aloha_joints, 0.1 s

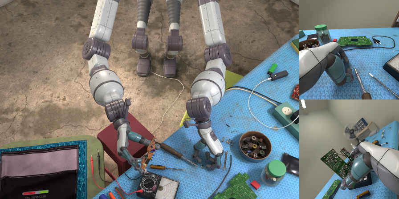R joints 101 13 -37 59 41 -19 74, 1160 3 141, 47 86 -19, 88 -45 15, 72, tips 20 -7 154, 22 120 155, 7 51 138. L joints 100 15 -29 63 3 -78 86, 1114 234 3, 42 -24 -87, -51 -86 0, 9, tips 24 -37 133, 26 -80 135, 9 -54 93. Torso joints 167. Camera 1746 44 1397, -56 -3 -83, -6 100 0
[1.750, 0.259, -0.510, 1.105, 0.056, -1.368, 1.494, 0.08, 0.024, -0.037, 0.133, 0.026, -0.080, 0.135, 0.009, -0.054, 0.093, 1.770, 0.219, -0.647, 1.025, 0.724, -0.332, 1.296, 0.60, 0.020, -0.007, 0.154, 0.022, 0.120, 0.155, 0.007, 0.051, 0.138, 0.167]

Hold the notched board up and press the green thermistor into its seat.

[1.746, 0.258, -0.510, 1.101, 0.053, -1.361, 1.496, 0.08, 0.024, -0.037, 0.133, 0.026, -0.080, 0.135, 0.009, -0.054, 0.093, 1.770, 0.219, -0.647, 1.025, 0.724, -0.332, 1.296, 0.47, 0.022, 0.025, 0.157, 0.023, 0.086, 0.157, 0.007, 0.052, 0.138, 0.167]
